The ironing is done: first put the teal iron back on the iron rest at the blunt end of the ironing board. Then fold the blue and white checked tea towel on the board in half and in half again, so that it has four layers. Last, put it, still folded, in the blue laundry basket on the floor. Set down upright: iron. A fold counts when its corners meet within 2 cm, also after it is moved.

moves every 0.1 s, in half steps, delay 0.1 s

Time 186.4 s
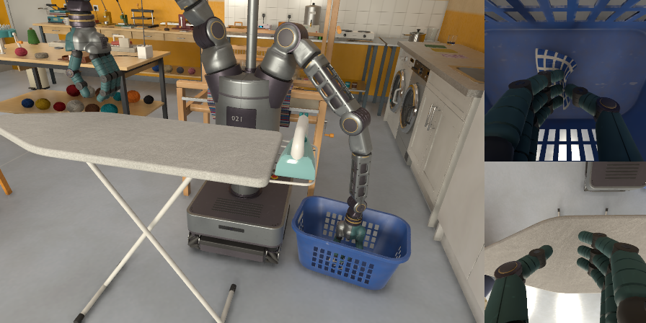C528 R362589562501600501597499476059t500455732i537542735m500543735r463543735e398447651 L653823594500600500591500458001t500513730i537485735m500483733r463485735e632626600

L505494497t500523502i500483499m500486502r500484499
L507492496t500522501i500482500m500482501r500482500
L509492495t500518500i500483500m500483500r500483500
L508492498t500513500i500487501m500486500r500486501
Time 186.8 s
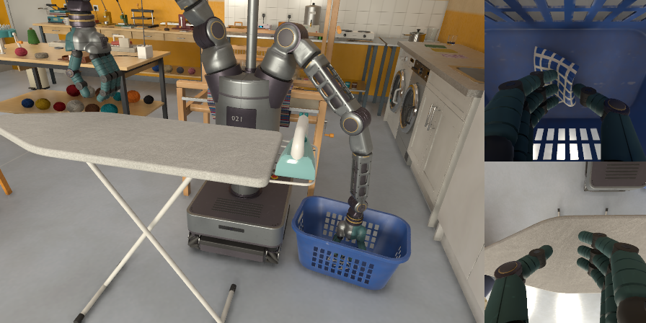C528 R362589562501600501597500476059t500455732i537542735m500543735r463543735e398447651 L654822594500600500591500458039t500536732i537468734m500468735r463468734e632626600

L508492498
L508492498t500504500m500496500r500496500
L507492496t500501500r500499500
L507492496
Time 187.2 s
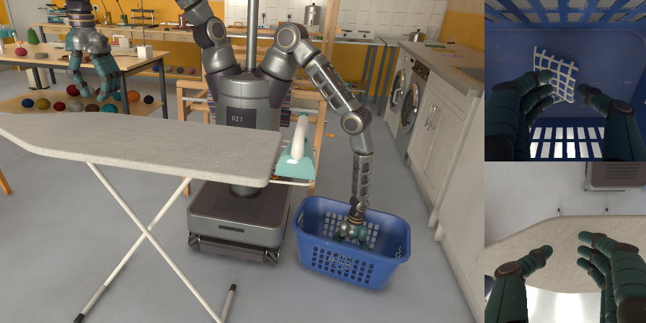C528 R362589562501600501597500476059t500455732i537542735m500543735r463543735e398447651 L656821593500600500591500458060t500545732i537458735m500457735r463457735e632625599

L507492496
L507492496
L507490496
L504478500
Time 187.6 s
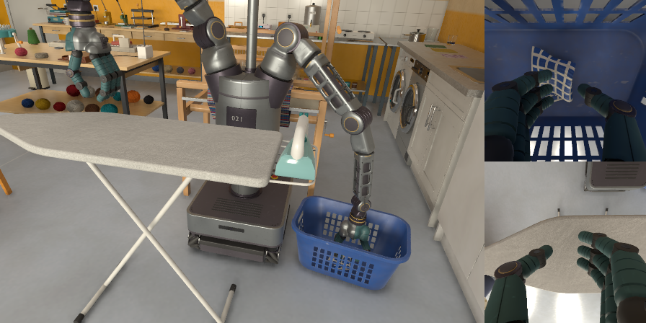C528 R362589562501600501597500476059t500455732i537542735m500543735r463543735e398447651 L657820592500600500591500458060t500545732i537458735m500457735r463457735e633625598

L503462501
L496448505
L486442507502498504500
L465450516504498507500
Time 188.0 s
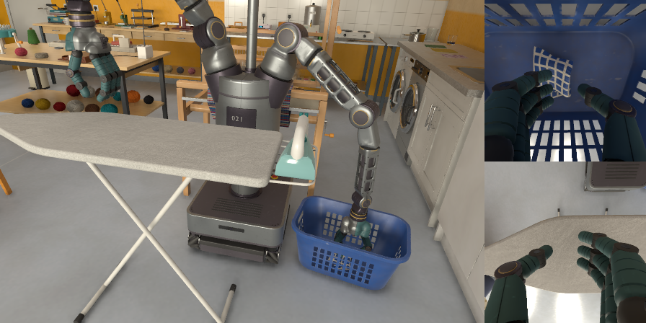C528 R362589562501600501597499476059t500455732i537542735m500543735r463543735e398447651 L658813593501600500591499458060t500545732i537458735m500457735r463457735e640617598

L449466524503500510500
L434484534505500513500
L431494536505500513500
L432496533506500512500
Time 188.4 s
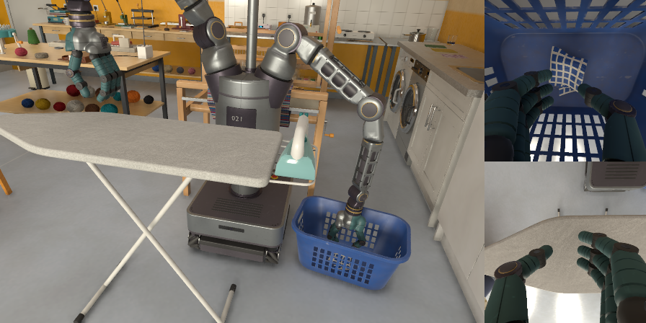C528 R362589562501600501597500476059t500455732i537542735m500543735r463543735e398447651 L647807597495600502591505458060t500545732i537458735m500457735r463457735e647609599

L434496534506500511500
R499498503 L444496527505500509500
L457496522504500507500
L476498510
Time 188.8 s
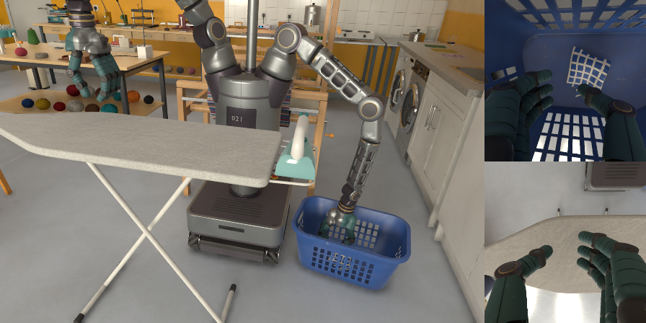C528 R362589562501600501597500476059t500455732i537542735m500543735r463543735e398447651 L634807603489599505590512458060t500545732i537458735m500457735r463457735e646609599

L489498505
hold
hold
L500496500
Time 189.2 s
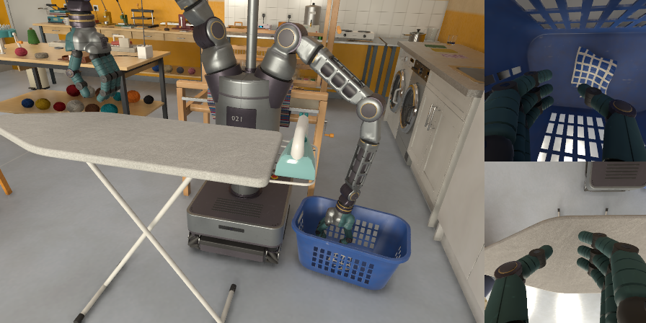C528 R362589562501600501597499476059t500455732i537542735m500543735r463543735e398447651 L633807604488599506590513458060t500545732i537458735m500457735r463457735e646610598

L502498499500502500500
L505500493497510499500
L511504486496520497500
L516506478495528494500
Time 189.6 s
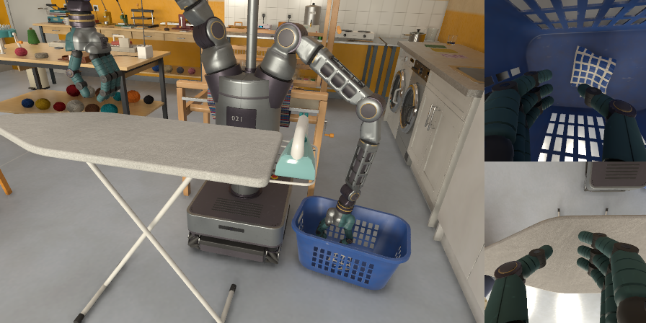C528 R362589562501600501597499476059t500455732i537542735m500543735r463543735e398447651 L634808603489599505587512452060t500545732i537458735m500457735r463457735e645610598

L520508474494534492500
L522510473494538492500
L523510470494538492500
L522510473493536490500
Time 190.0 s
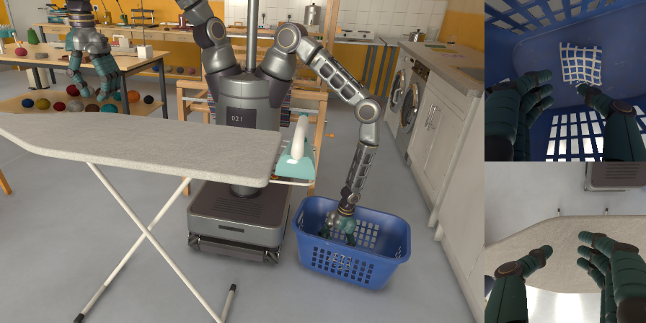C528 R362589562501600501597500476059t500455732i537542735m500543735r463543735e398447651 L638810598494600504575507434060t500545732i537458735m500457735r463457735e644611597

L519508477494530492500
L514506484493522495500
L511502487495514496500
hold
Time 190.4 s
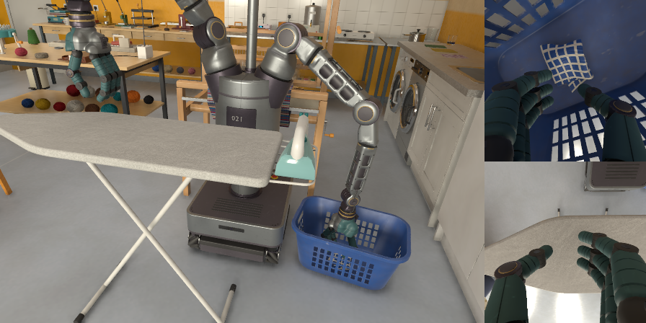C528 R362589562501600501597499476059t500455732i537542735m500543735r463543735e398447651 L642812593500600501560501420060t500545732i537458735m500457735r463457735e643614599

L499498498497502499500
L498496501
hold
hold
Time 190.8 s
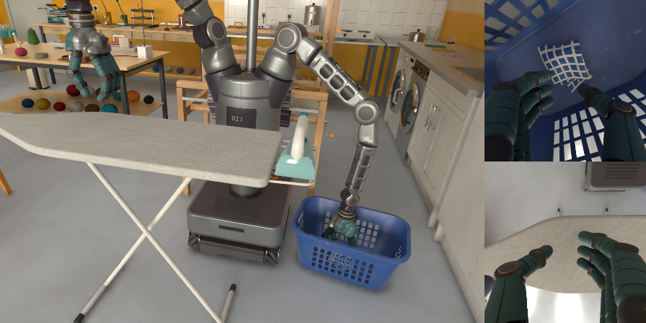C528 R362589562501600501597499476059t500455732i537542735m500543735r463543735e398447651 L642812593500600500559499419060t500545732i537458735m500457735r463457735e643614600

hold
L488508508504500503500
L478516514507500505500
L469524518511500508500
L472522516512500505500
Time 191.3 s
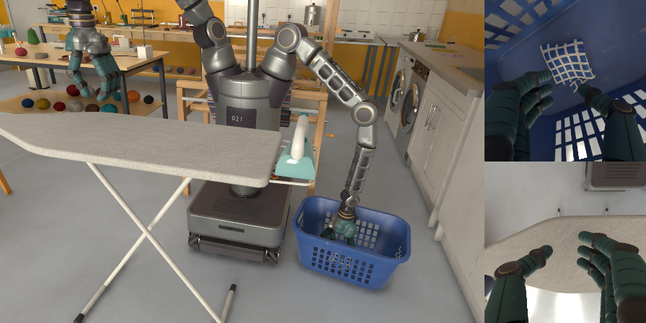C528 R362589562501600500597500476059t500455732i537542735m500543735r463543735e398447651 L639814594498600502559503419060t500545732i537458735m500457735r463457735e640616597

L473524514510500506500
L480522510508500503500
L490522507505500502500
L492518502e452530484
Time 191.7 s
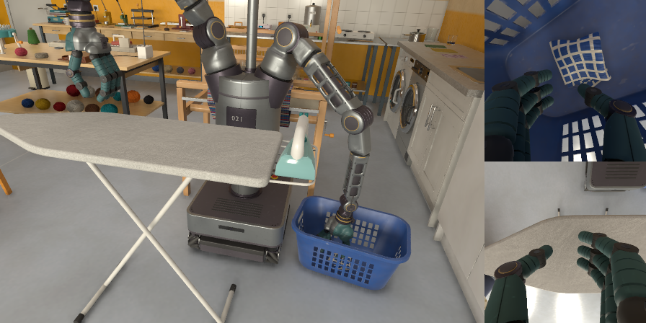C528 R362589562501600500597500476059t500455732i537542735m500543735r463543735e398447651 L635819598493599508559511420060t500545732i537458735m500457735r463457735e629622590

L498510501e468518490
Le485508492
hold
hold
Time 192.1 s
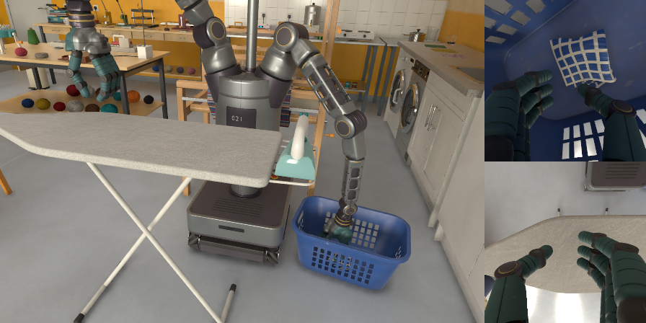C528 R362589562501600500597499476059t500455732i537542735m500543735r463543735e398447651 L634822598493599509559512420060t500545732i537458735m500457735r463457735e623626588

hold
L499502503
L499508503
L499512503
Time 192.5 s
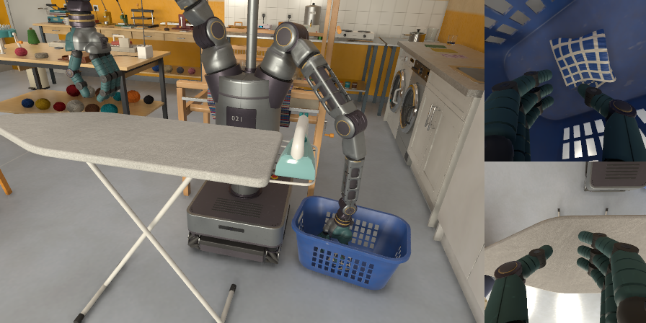C528 R362589562501600500597499476059t500455732i537542735m500543735r463543735e398447651 L633823598493599509559512420060t500545732i537458735m500457735r463457735e622627589

L501510502
hold
hold
hold
